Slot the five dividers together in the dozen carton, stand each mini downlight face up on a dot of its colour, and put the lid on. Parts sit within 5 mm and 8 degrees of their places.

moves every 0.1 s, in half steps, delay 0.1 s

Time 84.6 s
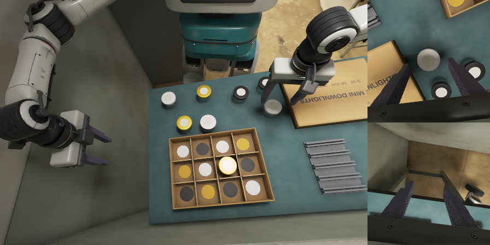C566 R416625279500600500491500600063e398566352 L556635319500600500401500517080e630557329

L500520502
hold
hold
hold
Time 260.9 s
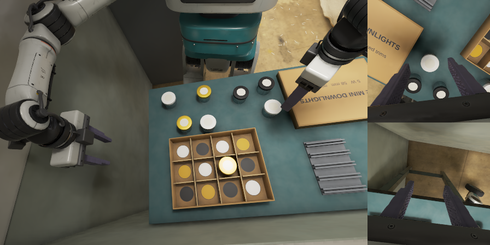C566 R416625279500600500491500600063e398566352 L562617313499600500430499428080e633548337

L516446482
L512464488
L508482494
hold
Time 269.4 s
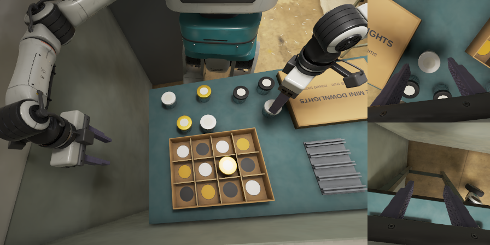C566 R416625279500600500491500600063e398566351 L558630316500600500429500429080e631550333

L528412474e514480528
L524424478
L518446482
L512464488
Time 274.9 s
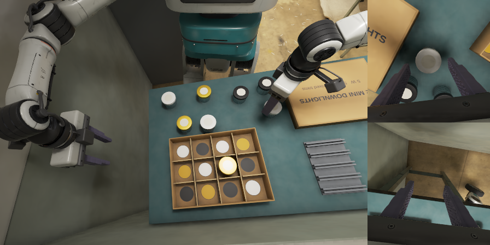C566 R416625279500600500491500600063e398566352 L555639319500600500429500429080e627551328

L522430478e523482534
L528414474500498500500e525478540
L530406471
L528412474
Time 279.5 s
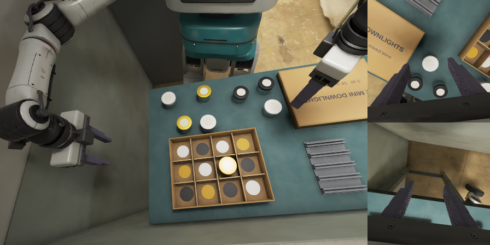C566 R416625279500600500491500600063e398566352 L563613312500600500430500429080e633546338

L469592533e477506468
L472586526e479512466
L480574520500502502500e479514470
L488556512e486516478
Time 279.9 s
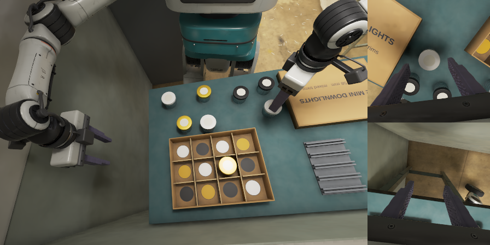C566 R416625279500600500491500600063e398566352 L556632318500600500430500429080e628548331

L494538506e494522486
L498518500
L500506498
hold
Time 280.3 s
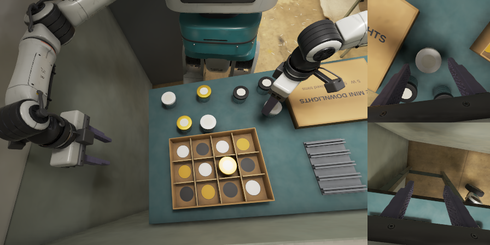C566 R416625279500600500491500600063e398566351 L555641320500600500429500429080e626551327

hold
L504484496
L510466490
L518446484
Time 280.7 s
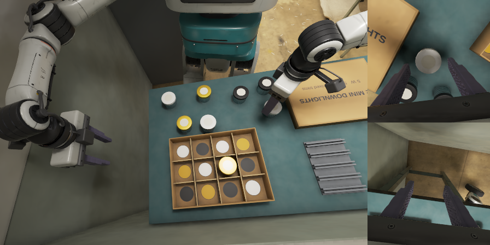C566 R416625279500600500491500600063e398566352 L555640320500600500429500429080e627551328

L522430478
L526414474
L530406471
L528412474e510482524
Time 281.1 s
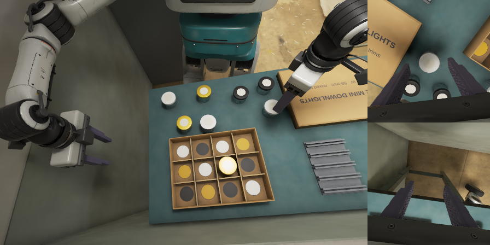C566 R416625279500600500491500600063e398566352 L560625315499600500429499429080e632549335

L524424478e502480516
L518444484
L512464488
L506482494
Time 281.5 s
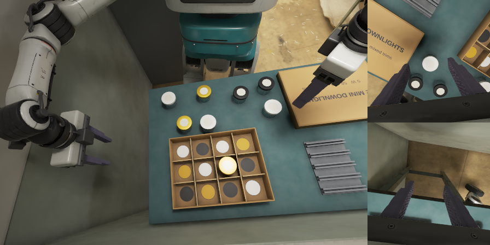C566 R416625279500600500491500600063e398566352 L565608310499600500429499429080e634546339

hold
hold
hold
L494516504
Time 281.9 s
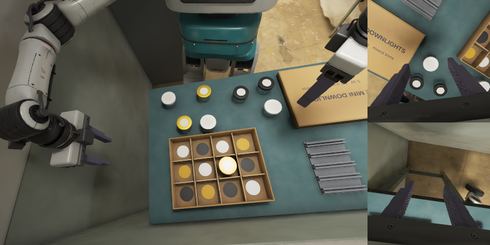C566 R416625279500600500491500600063e398566352 L566606309500600500429500429080e634546340

L486534512
L480554520
L472570526
L469584531e480506472
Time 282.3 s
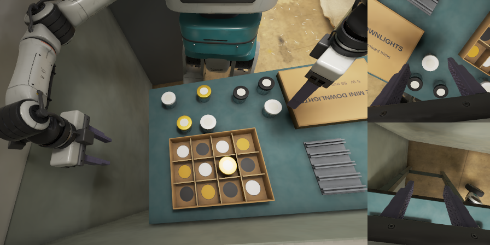C566 R416625279500600500491500600063e398566351 L562615313500600500430500429080e634547338

L469592533500500500500e475504466
L474586526
L480574520
L488556510
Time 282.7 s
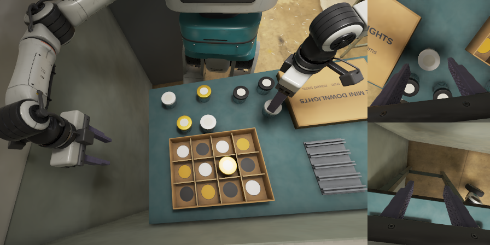C566 R416625279500600500491500600063e398566351 L556634319501600500430500429080e629548331

L494538504
L498520502
hold
hold
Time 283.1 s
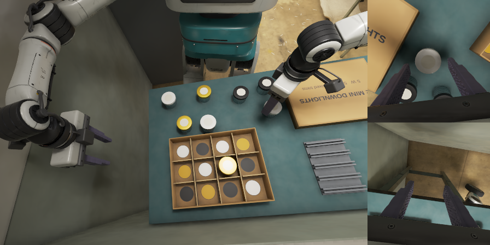C566 R416625279500600500491500600063e398566352 L555641320500600500430500429080e626551327

hold
L504484494
L510466490
L516446484
L522430480e523482534
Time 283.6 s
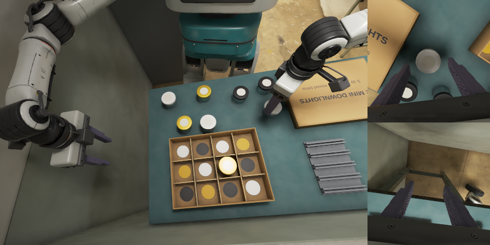C566 R416625279500600500491500600063e398566352 L556637319500600500430500429080e628551329

L528414474e521482536
L530406471e517484532
L528412474e510484524
L524426476
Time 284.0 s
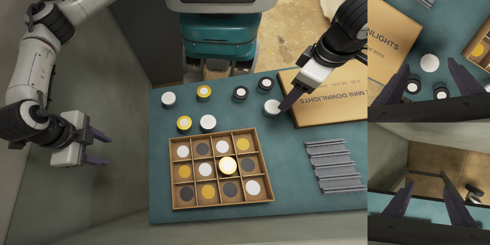C566 R416625279500600500491500600063e398566352 L561619313500600500430500429080e633548337

L518446482
L512464488
L506482494
hold
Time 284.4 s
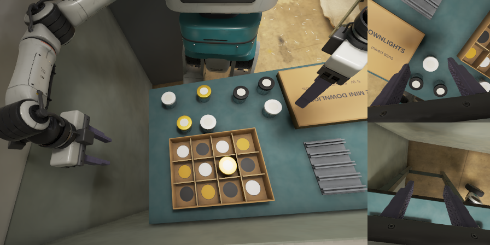C566 R416625279500600500491500600063e398566352 L565606309500600500430500429080e634546339

L500500500
hold
L498502500
L494514506
L488532512
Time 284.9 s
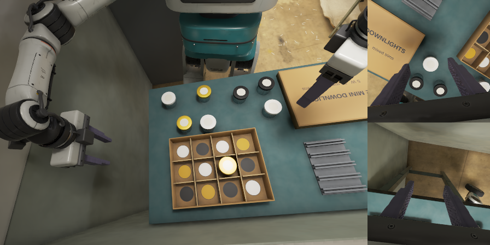C566 R416625279500600500491500600063e398566352 L565606309500600500430500429080e634545339

L480554520
L472570526
L469584531e482504474
L469592533e475504468
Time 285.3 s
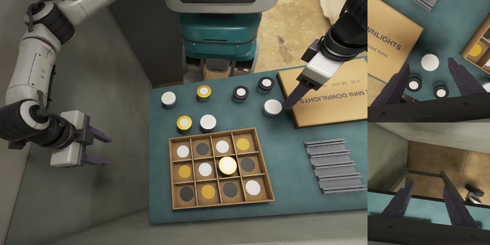C566 R416625279500600500491500600063e398566352 L560619314500600500430500429080e633547336

L472586526
L480574520
L488556510
L494538506
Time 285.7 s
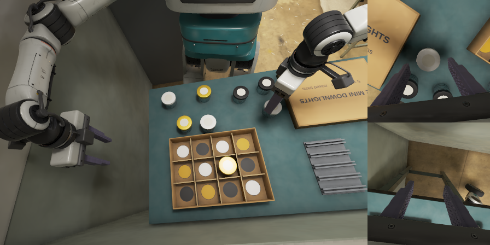C566 R416625279500600500491500600063e398566351 L555637320501600500430501429080e627549329

L498518502
L500506500
hold
hold
L506484496
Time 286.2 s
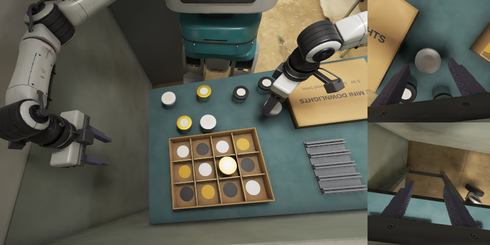C566 R416625279500600500491500600063e398566351 L555641320500600500430500429080e626551327

L510466490
L516446484
L522430478e523480534
L528414474
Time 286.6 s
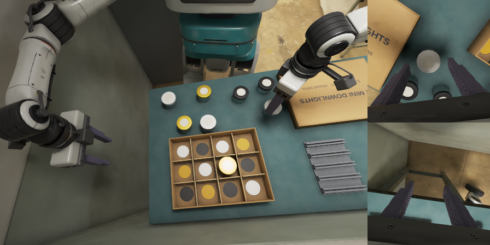C566 R416625279500600500491500600063e398566351 L557634318500600500430500429080e629550331

L530406471
L528412474
L524426478
L516444482
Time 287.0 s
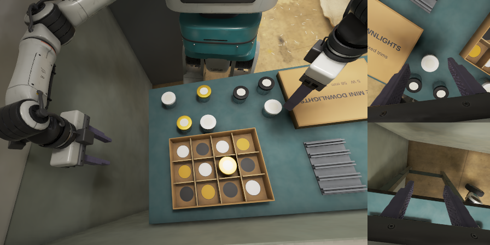C566 R416625279500600500491500600063e398566352 L563615312499600500429499429080e634547338

L512464488
L506482494
hold
hold
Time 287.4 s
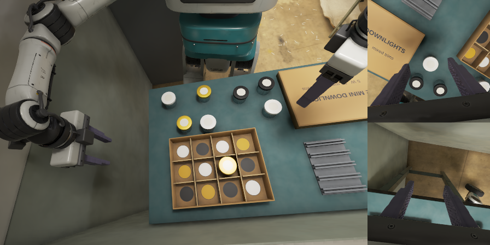C566 R416625279500600500491500600063e398566352 L565606309500600500429500429080e634546339

hold
hold
L494516506
L488534512e496498496
L480554520
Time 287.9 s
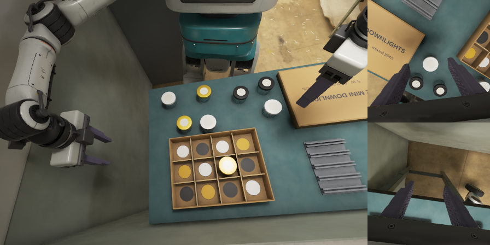C566 R416625279500600500491500600063e398566352 L565607310500600500430500429080e634546339

L472568526
L469584531
L469592533
L474586526e475510466
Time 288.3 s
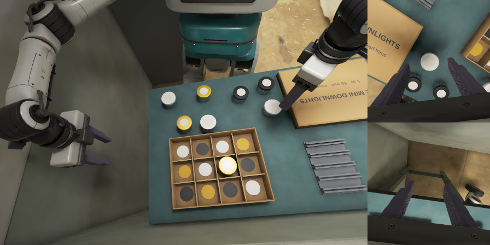C566 R416625279500600500491500600063e398566352 L559622315500600500430500429080e631547335

L480574520
L488556512
L496538506
L500520500
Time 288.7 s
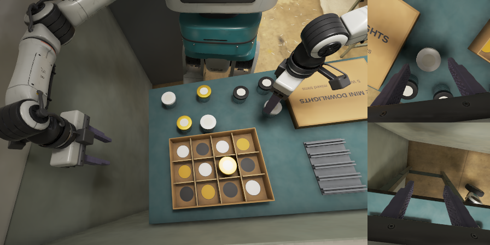C566 R416625279500600500491500600063e398566351 L555638320500600500429500429080e626550328

hold
hold
hold
hold
L504484496
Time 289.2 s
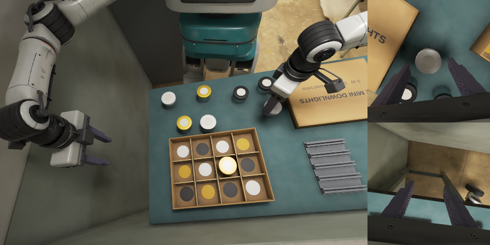C566 R416625279500600500491500600063e398566352 L555641320500600500430500429080e626551327

L510466490
L516446484
L522430480
L526414474e523480536
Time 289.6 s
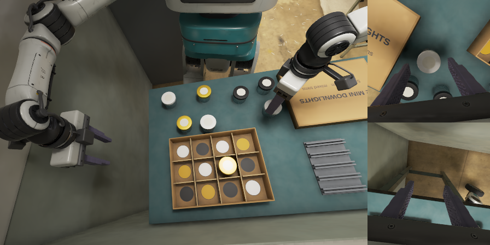C566 R416625279500600500491500600063e398566352 L557634318500600500430500429080e629550331

L530406471
L528412474
L524426478
L518446482
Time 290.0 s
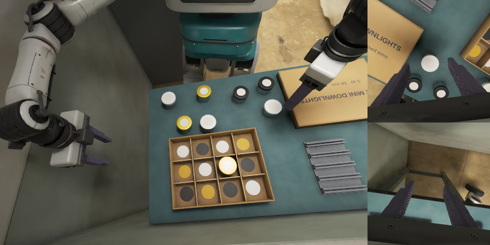C566 R416625279500600500491500600063e398566352 L563615312499600500429499429080e634547338

L512464488
L506482494
hold
hold
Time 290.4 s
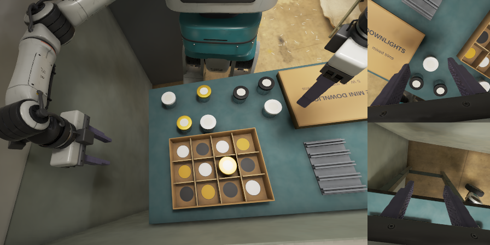C566 R416625279500600500491500600063e398566352 L566606309500600500429500429080e634546340

hold
L494516506
L486532512
L478554520e494500490
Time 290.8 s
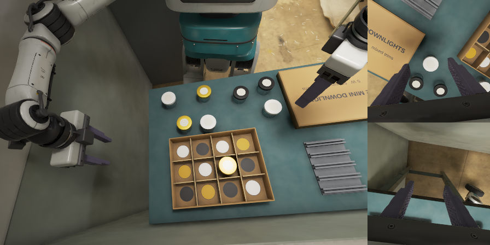C566 R416625279500600500491500600063e398566352 L565608310500600500430500429080e634546339

L472570526
L469584531
L469592533
L474586526e475510466
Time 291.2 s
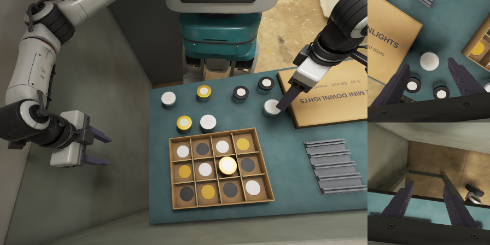C566 R416625279500600500491500600063e398566352 L559624316501600500430500429080e631547335

L480572518
L488556510
L494540506
L498520502
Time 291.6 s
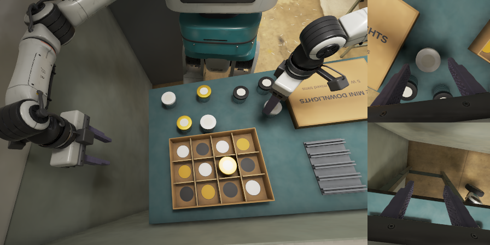C566 R416625279500600500491500600063e398566352 L555639320500600500430500429080e626549328

hold
hold
L506484496
L510466490
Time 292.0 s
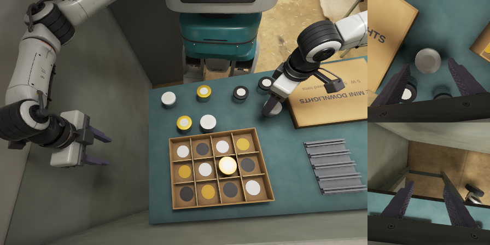C566 R416625279500600500491500600063e398566352 L555640320500600500429500429080e626550327

L516446484500498500500
L522430478
L526414474e523482536
L530406471e519480534
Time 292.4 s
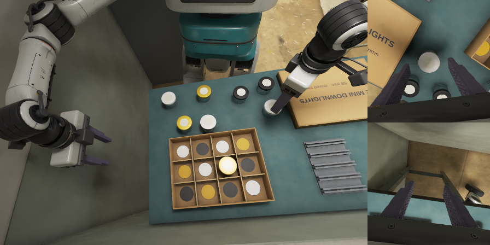C566 R416625279500600500491500600063e398566352 L559627316500600500430500428080e630549333

L528412474e512484526
L524426476
L518446482
L512464488
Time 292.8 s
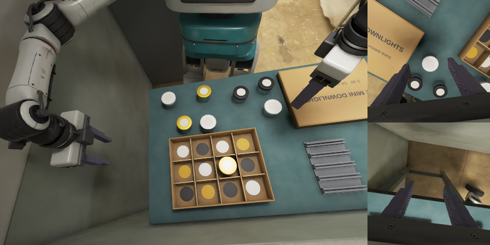C566 R416625279500600500491500600063e398566352 L564609310500600500430500429080e634546339

L506482494
L502494498
L500500500
hold
L498504502
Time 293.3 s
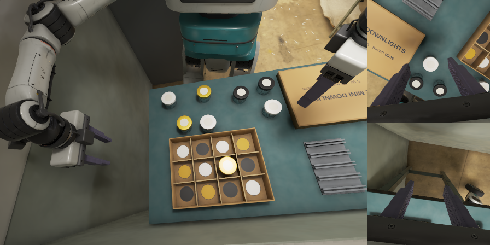C566 R416625279500600500491500600063e398566352 L566606309500600500430500429080e634545340

L494516506
L488532512
L480552518
L474570526e488504482
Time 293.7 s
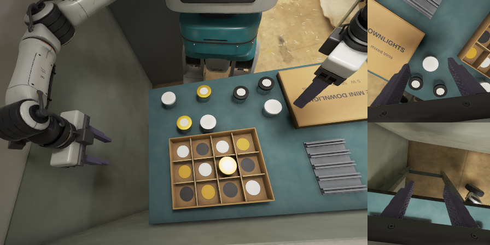C566 R416625279500600500491500600063e398566352 L564609311500600500430500429080e634545339

L469584531e484504474
L469590533e475510466
L474586528e475512466
L480574520
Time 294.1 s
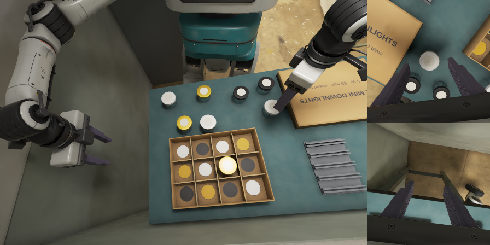C566 R416625279500600500491500600063e398566352 L558627317501600500430501428080e630547333

L488556510
L494540504
L498520502e500516494
hold
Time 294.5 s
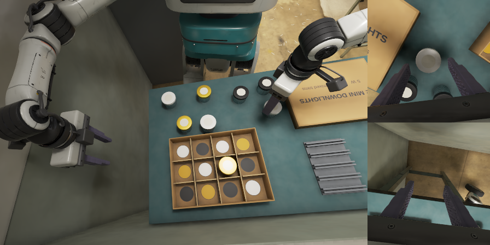C566 R416625279500600500491500600063e398566351 L555640320500600500430500428080e626550327

hold
hold
L504484494
L510466490
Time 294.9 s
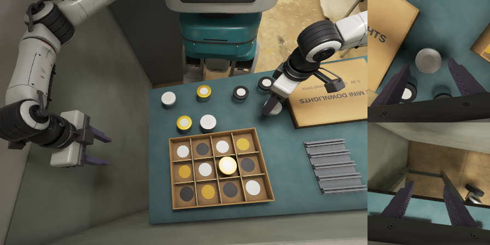C566 R416625279500600500491500600063e398566352 L555641320500600500430500428080e626551327

L518446484
L522430478
L526416474
L530406471
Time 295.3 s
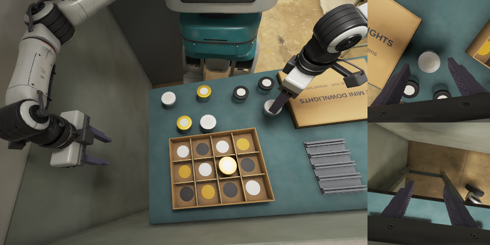C566 R416625279500600500491500600063e398566352 L558630317500600500430500429080e631549333

L528412474e512482526
L524426478e506478520
L518444482e502486510
L512464488
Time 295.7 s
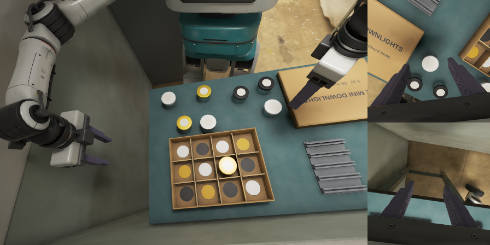C566 R416625279500600500491500600063e398566352 L564611311499600500430500429080e634546339

L506484494
hold
hold
L500500500
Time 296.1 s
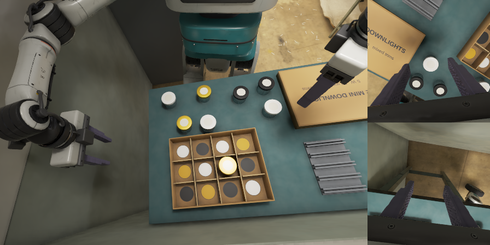C566 R416625279500600500491500600063e398566352 L566606309500600500430500429080e634545339

L500502502
L494514506
L488532512
L480554520
